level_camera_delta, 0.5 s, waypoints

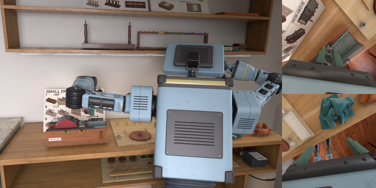R 495 374 1455, 0 100 0, 100 0 -10, 110. L -311 495 1466, 0 100 0, 66 0 -75, 22. Base. Camera 654, 1 24 97, 100 -2 0

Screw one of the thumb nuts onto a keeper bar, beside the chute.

R500500500 L497511499500498500478 B500500500
